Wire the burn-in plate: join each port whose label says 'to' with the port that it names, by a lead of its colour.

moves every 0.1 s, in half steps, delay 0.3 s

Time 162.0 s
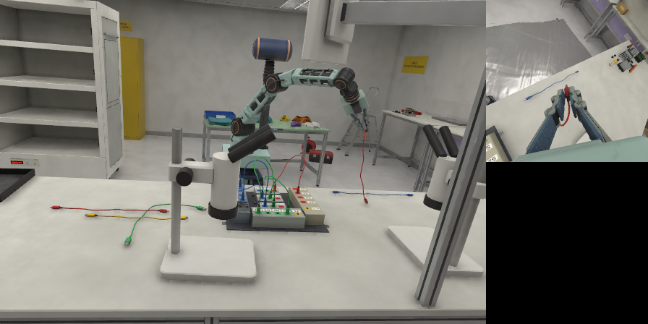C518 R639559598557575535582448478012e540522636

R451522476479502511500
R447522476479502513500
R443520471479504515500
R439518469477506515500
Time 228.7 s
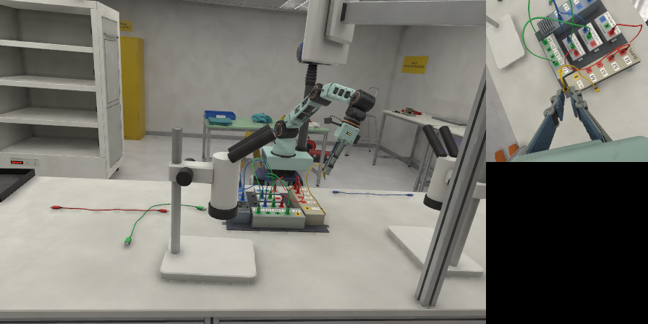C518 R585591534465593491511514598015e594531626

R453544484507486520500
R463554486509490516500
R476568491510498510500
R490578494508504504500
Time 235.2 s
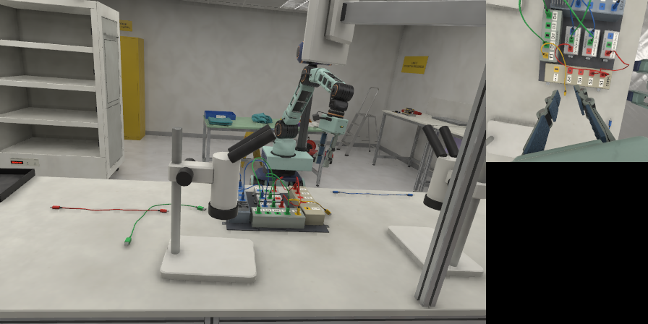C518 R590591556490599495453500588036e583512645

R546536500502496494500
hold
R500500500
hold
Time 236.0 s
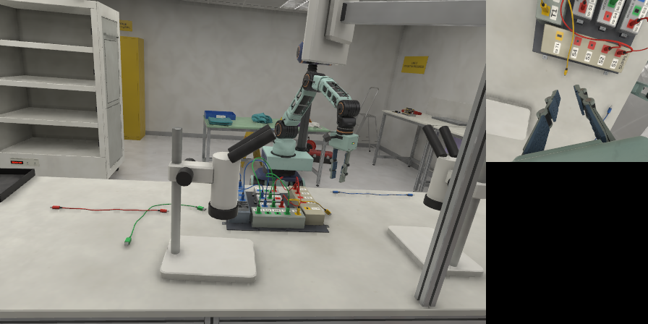C518 R606604556504600503443500582036e585517637

R605498521506518490500
R607498521507522486500
R607498523507522484500
R607500521507522484500
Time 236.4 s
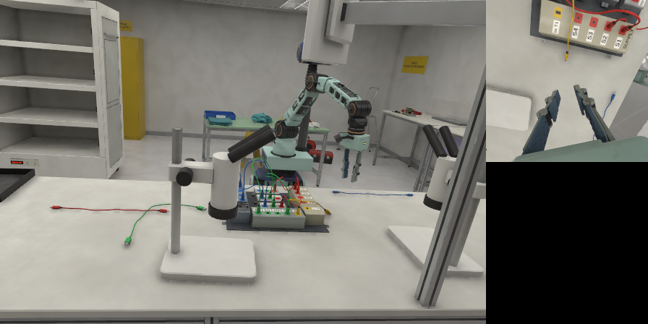C518 R622604560508600505448500586036e590519637

R607502521507522484500
R607500523505522484500
R607500523503522484500
R607500523503520484500
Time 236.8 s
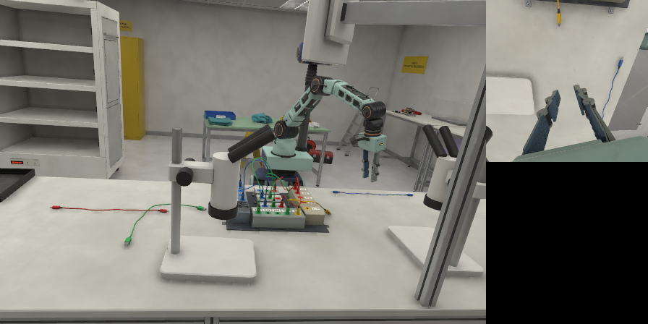C518 R643603564518598508461500592036e596521637

R609500521503520484500
R601502521503516488500
R583500518500508492500
R551500512
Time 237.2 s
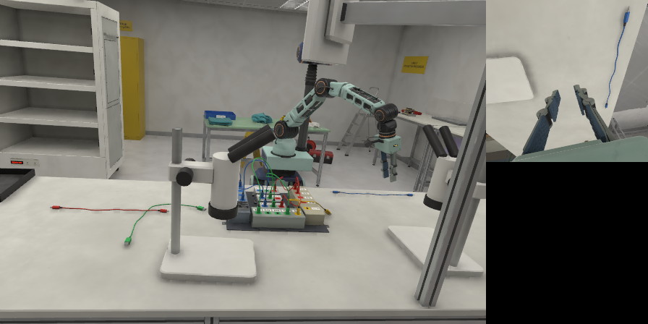C518 R669603569532595507479500598036e602523638

hold
hold
R498498498
hold
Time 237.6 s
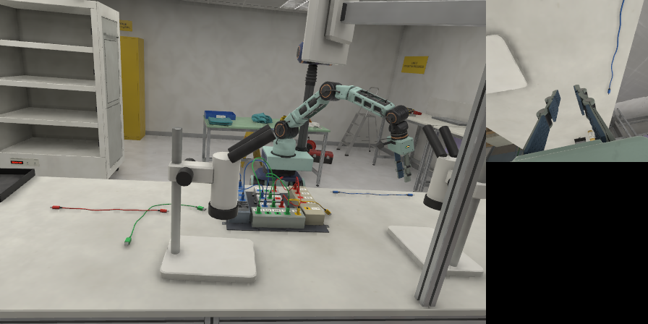C518 R684604573536593506484500599036e608527638

hold
B500499500
B500496500
B500493500
B500489500
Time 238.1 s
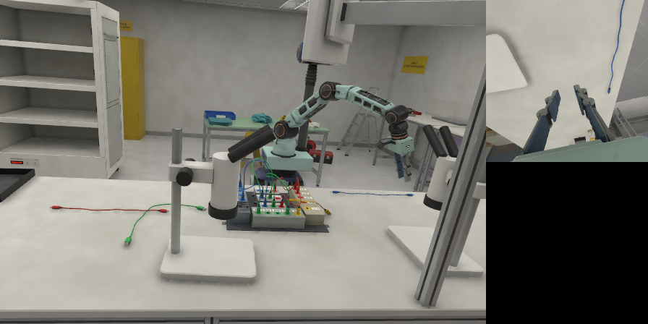C518 R684603573536593506484500599036e608527638

B500486500
B500483501
B500480501
B499477500
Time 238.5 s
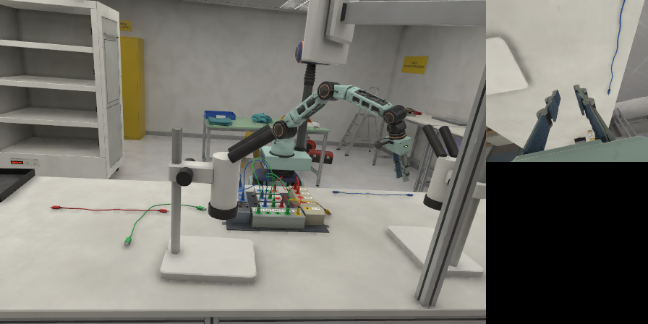C518 R681603572536593506484500599036e605527638

B499474500
B500472501
B500470501
B500467500
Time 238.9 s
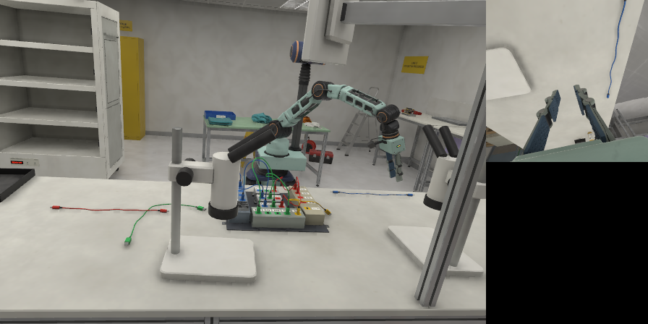C518 R674603572536593506484500599036e597527638

B500466500
B500465501
B499463501
B499462501
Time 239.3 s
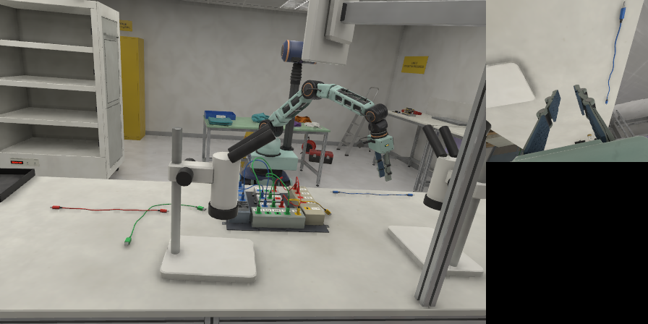C518 R660603571536593506484500599036e584527637

B499462501
B500461501
B500461500
B500461500
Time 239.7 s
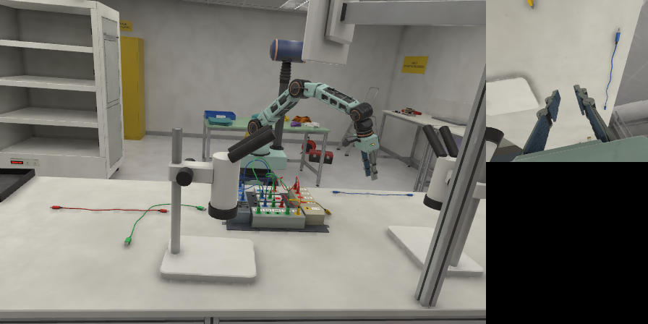C518 R646603570536593506484500599036e568527636

B499462501
B499462501
B500463501
B500464501
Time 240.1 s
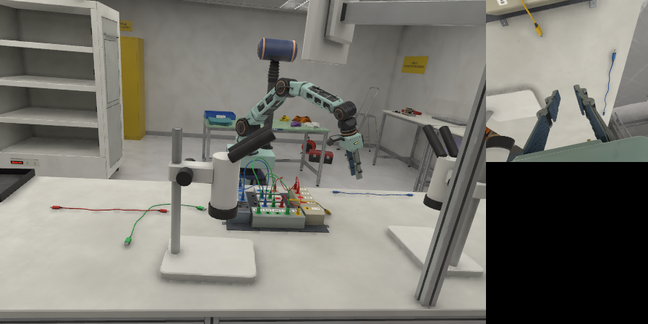C518 R627603569537593506483500599036e551527634

B500465501
B499468500
B500470500
B500472501
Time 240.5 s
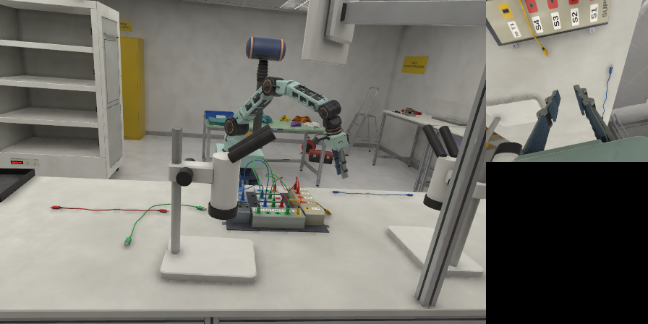C518 R612603568536593506483500599036e535527633

B500475501
B499477500
B499480500
B500483500
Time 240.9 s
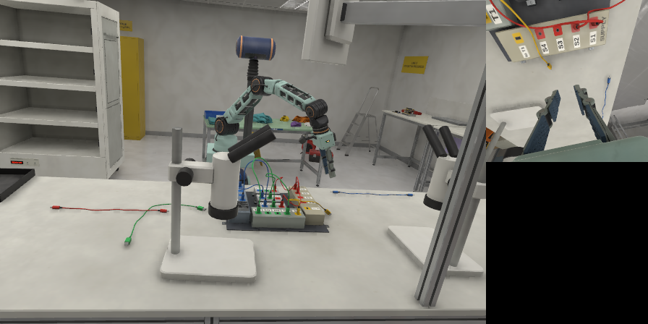C518 R598603567537593506483500599036e522527632

B500486500
B500489500
B500493501
B500496501
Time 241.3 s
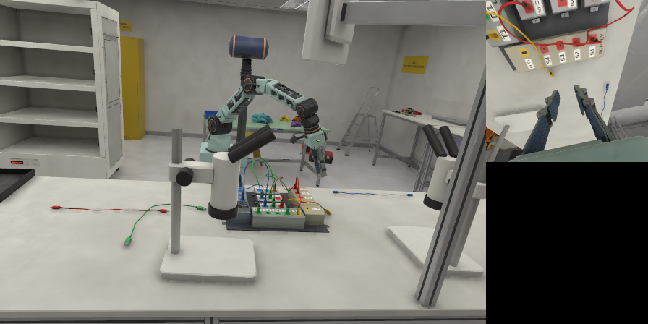C518 R589603567537593506483500599036e513527631

hold
hold
hold
R511530481
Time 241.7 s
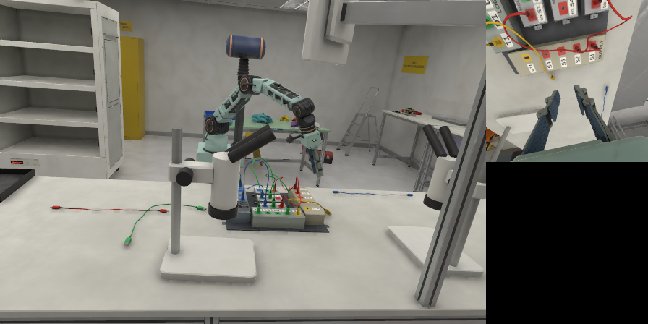C518 R586603566536593506483500598036e510527631

R522560463
R529584452500502502500
R529584452
R524578463500502500500
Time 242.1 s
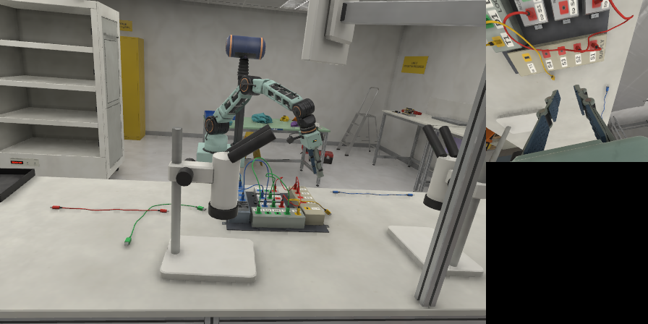C518 R587605565537593506483500598036e511529630

R518568473
R509538487
R502512494
hold
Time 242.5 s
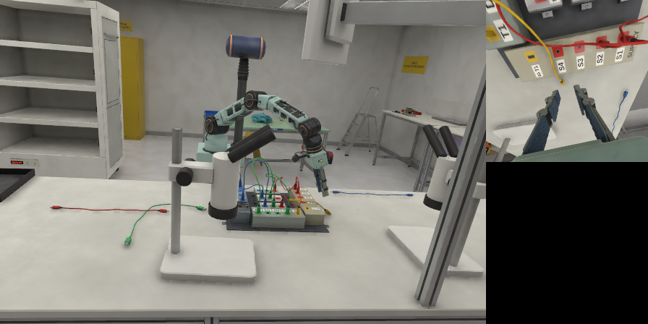C518 R593623555535593507484499599036e517545620

hold
R504514500498502500497
R512532501
R518546501500500498500
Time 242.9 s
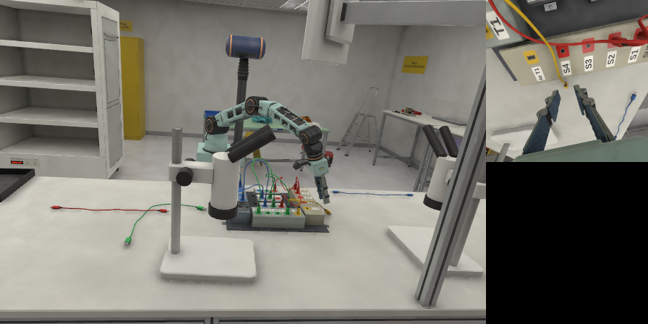C518 R594627553536593506484500599036e518549618

R520550501500500498500
R518546501500502498500
R516536503
R508522502
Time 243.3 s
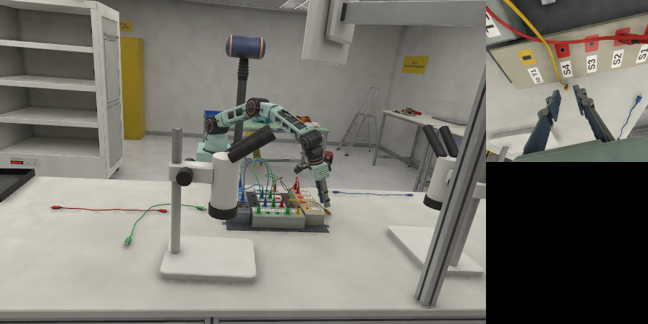C518 R596632553536593505485500599033e520552618

R504512500
hold
hold
R500498500500500500467
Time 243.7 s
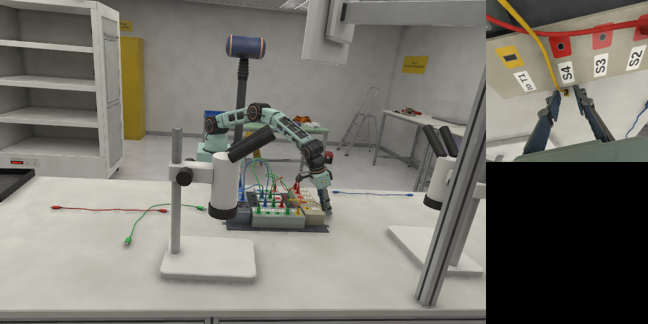C518 R600641554537593505486500599033e522557617

hold
R500500500
hold
hold
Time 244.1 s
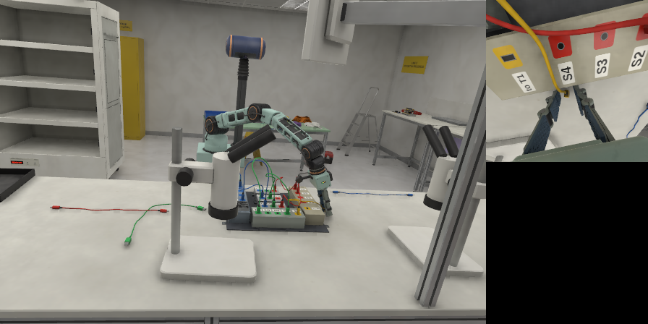C518 R600642553537593505486500599033e522557617

hold
hold
hold
hold
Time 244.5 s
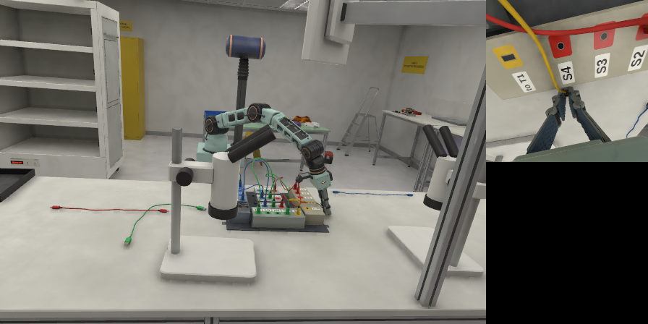C518 R600642553537593505486500599008e522557617

hold
R494460498500496502500
R488420493498490504500
R485402491488478503500
R483414491480466505500
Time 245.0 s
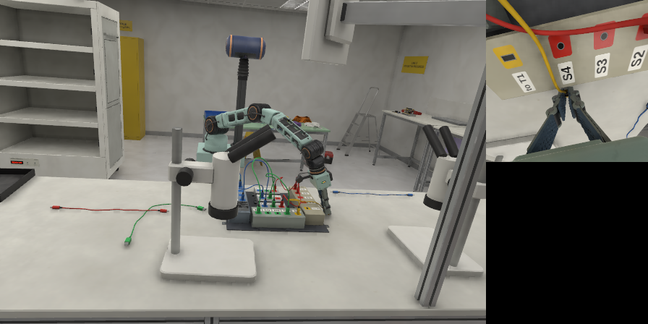C518 R600642553537593505486500599008e522557617

R485420491471458508500
R485426491467456514500
R484430493467452518500
R486430493467450520500
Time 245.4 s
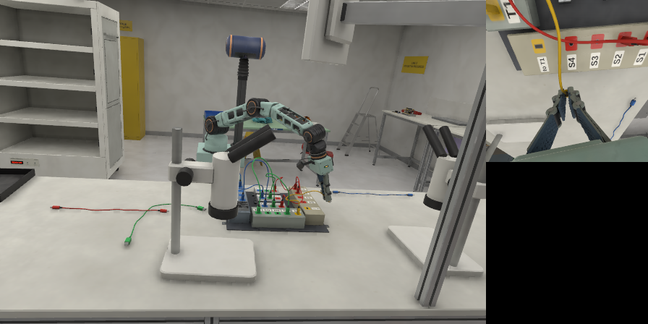C518 R596624552534594503470508595008e520550619

R485430491463450520500
R483430491463450522500
R481432491468450526500
R483436489474452530500
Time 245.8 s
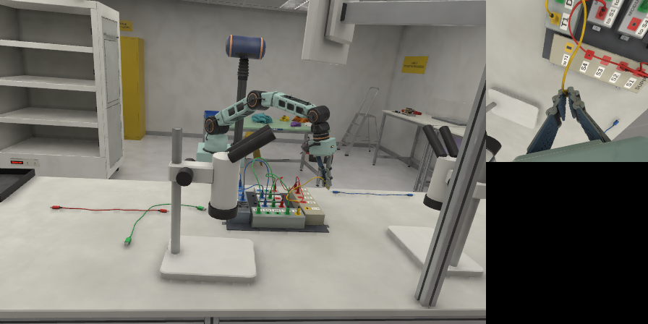C518 R593608550524596489437524574008e520542625

R475442484476452531500
R467454482476452529500
R461494482480454525500
R461540480484458525500
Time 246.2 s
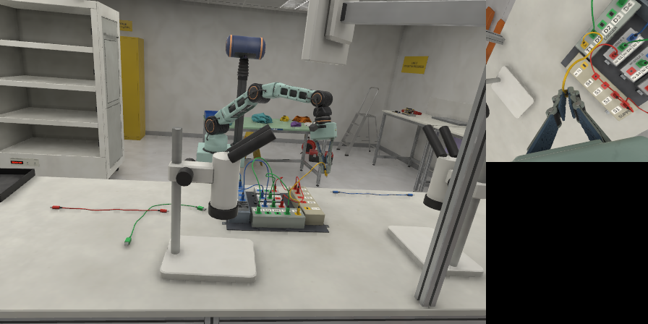C518 R589593548514595472411524539008e521536631

R465574480485466523500
R471588482483478517500
R475600486483488509500
R479606491484496501500
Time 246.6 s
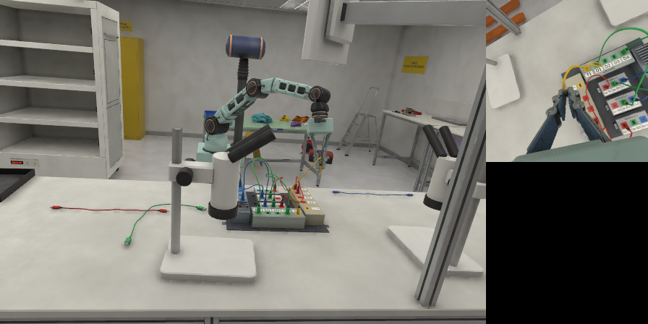C518 R582590545507592462401510506008e518530635

R486598495
R494582498
R498546498
hold
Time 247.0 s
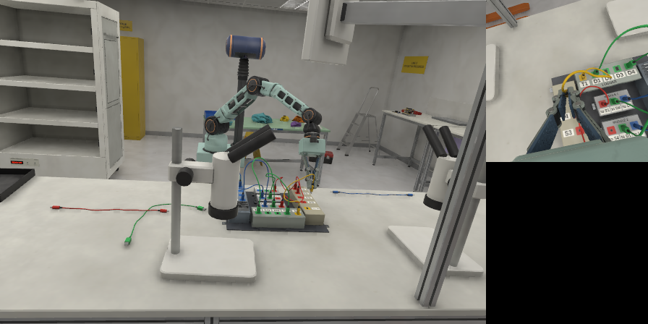C518 R576613541504587451400500491008e519528639

R500498502
hold
hold
hold
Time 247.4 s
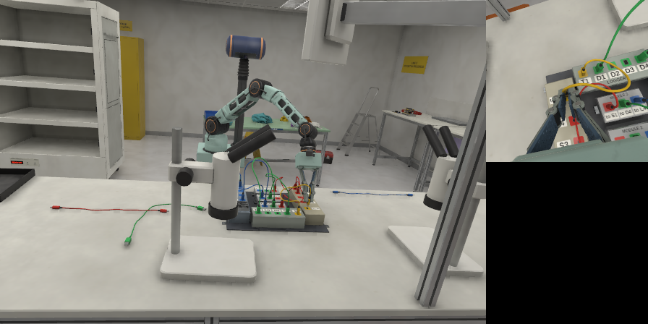C518 R575625540504587450400500491008e522531638

hold
hold
R500502500498500500500
R500504502494500500500
R502506506490500499500
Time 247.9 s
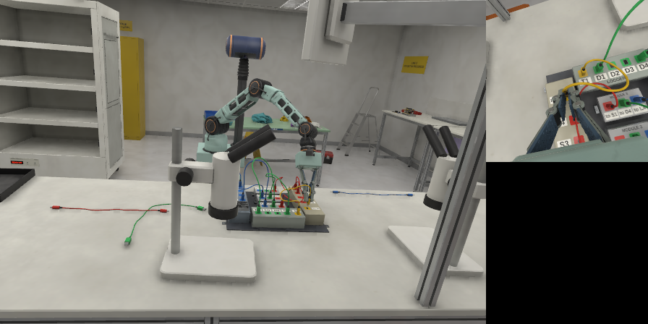C518 R575624541504587450400500491008e522531638

R502508508488500501500
R500508504
R500510500
R498510498
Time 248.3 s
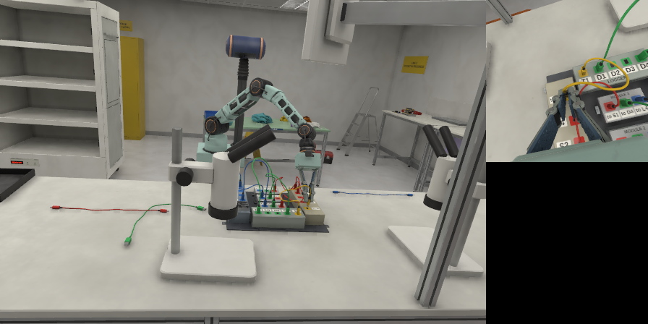C518 R575625541505584446400500491008e523530640

R500510500
R500510502
R500512502
R500516500
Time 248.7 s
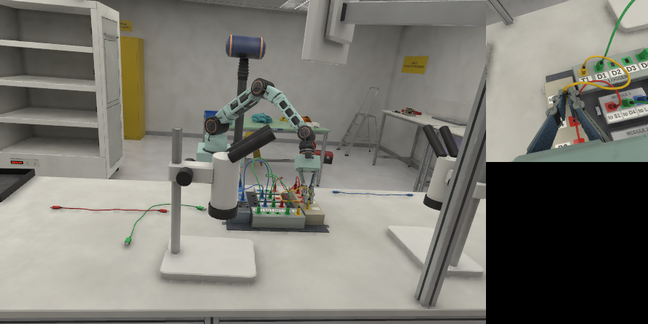C518 R575627541504583444400499491008e525531642

R500520500502500500500
R500524500
R500528500
R500532500
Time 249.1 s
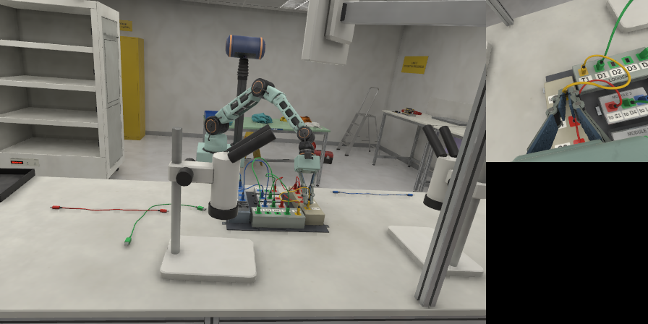C518 R575628542505582443400500491008e525531642

R500538500
R500542500
R500546500
R502506496504500502500
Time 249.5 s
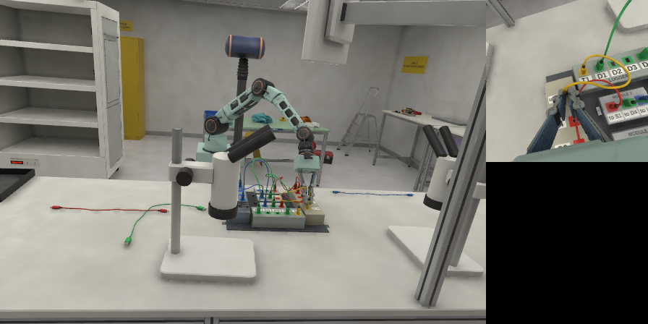C518 R575628542505581442400500492008e526531643

hold
hold
hold
hold
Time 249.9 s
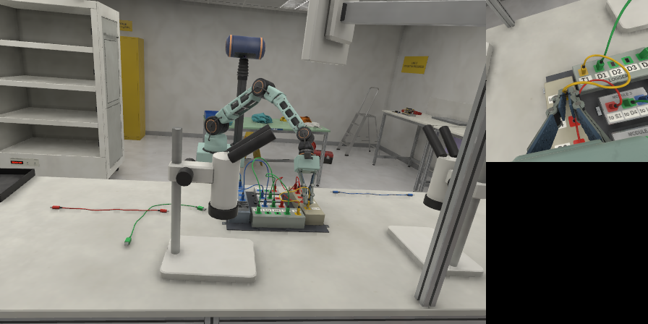C518 R575628542505581442400500492008e526531643

hold
R498508502504500500500
hold
R498510500
hold
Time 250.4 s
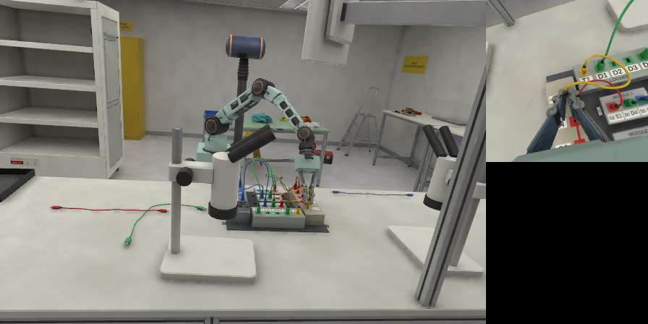C518 R575628541505582443400500491008e526531643

R498510502
R498510504
R500510502
R502510502
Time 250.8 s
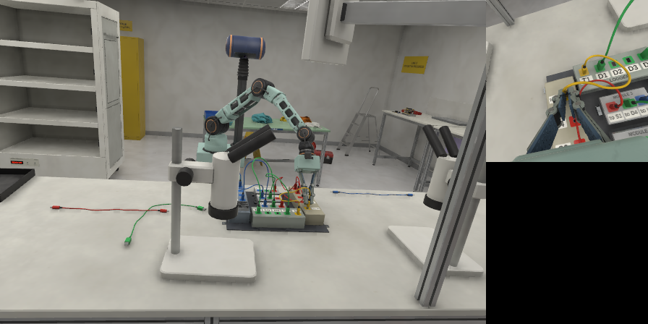C518 R575628541505582443400500491008e525531642

hold
R500512500
hold
R500510498
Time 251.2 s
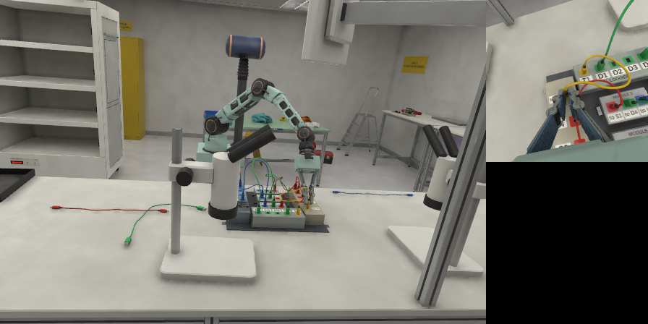C518 R575628541505582443400500491008e525531642

R498510500
hold
R496510500
R496510502
R496510504
hold
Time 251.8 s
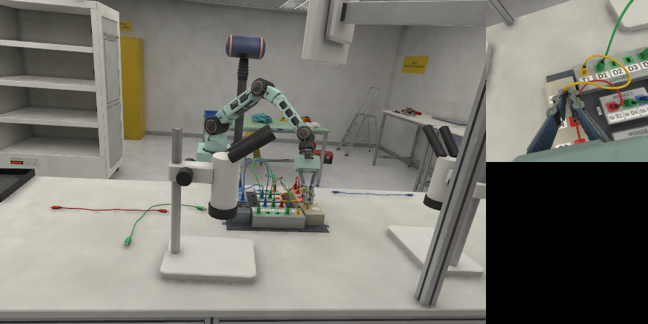C518 R575628541505582443400500491008e525531642

R498510504
R500510506
hold
R502512504
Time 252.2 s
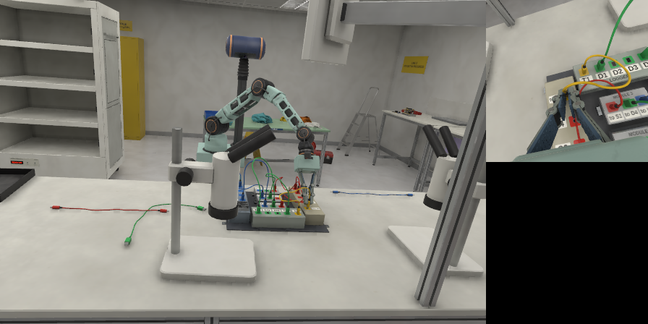C518 R575628542506582443400501491008e525531642

hold
hold
hold
R502510502502502500500
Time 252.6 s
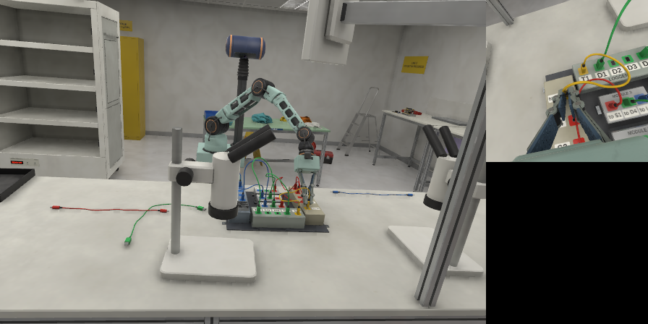C518 R575628542505582443400500491008e525531643

R502510500500502502500
R502512500
R500514500
R500516500
R500518500
